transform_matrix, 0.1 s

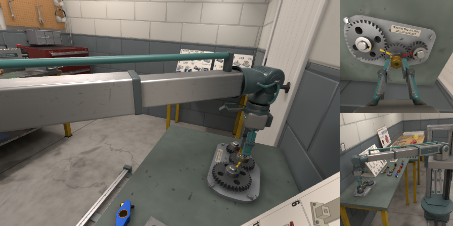R 621 -727 81, 0 0 -100, 99 14 0, 25. Base. Camera 71 -628 399, 88 27 -39, 32 -94 7
matrix: -0.137 0.991 -0.003 0.621 0.991 0.137 0.001 -0.727 0.002 -0.002 -1.000 0.081; gripper: 0.025
base: 0.000 0.000 0.000

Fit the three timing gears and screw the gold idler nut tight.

matrix: -0.138 0.990 -0.002 0.620 0.990 0.138 0.003 -0.726 0.003 -0.002 -1.000 0.086; gripper: 0.014
